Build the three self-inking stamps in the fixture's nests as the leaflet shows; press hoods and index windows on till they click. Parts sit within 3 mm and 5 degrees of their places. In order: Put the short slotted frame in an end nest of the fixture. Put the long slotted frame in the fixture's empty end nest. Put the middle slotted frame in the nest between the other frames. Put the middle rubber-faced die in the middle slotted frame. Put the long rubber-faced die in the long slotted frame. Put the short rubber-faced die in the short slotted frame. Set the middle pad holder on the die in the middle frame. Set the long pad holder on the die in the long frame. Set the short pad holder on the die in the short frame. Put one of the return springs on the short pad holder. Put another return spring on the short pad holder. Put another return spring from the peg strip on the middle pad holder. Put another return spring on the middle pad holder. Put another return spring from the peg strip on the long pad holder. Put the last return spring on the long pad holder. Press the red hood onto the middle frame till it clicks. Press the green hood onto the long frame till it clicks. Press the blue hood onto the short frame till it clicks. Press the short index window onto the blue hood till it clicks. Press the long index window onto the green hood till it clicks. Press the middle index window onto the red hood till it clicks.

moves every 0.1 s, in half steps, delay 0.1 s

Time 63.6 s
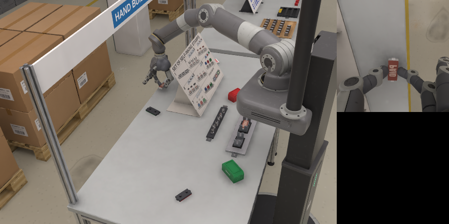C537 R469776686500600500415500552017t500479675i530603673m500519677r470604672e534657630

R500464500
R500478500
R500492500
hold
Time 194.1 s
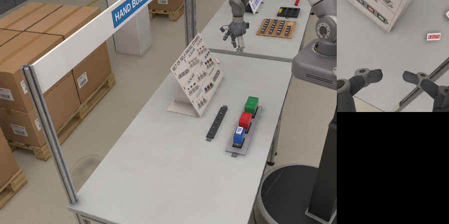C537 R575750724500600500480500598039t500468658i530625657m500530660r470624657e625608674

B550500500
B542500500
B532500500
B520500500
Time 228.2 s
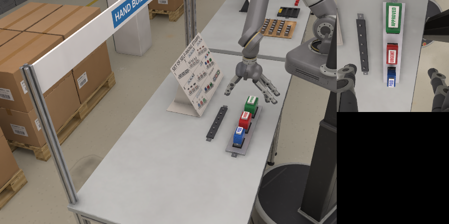C537 R570737589501600502592500460153t500407676i530624657m500590678r470625657e605596645

done
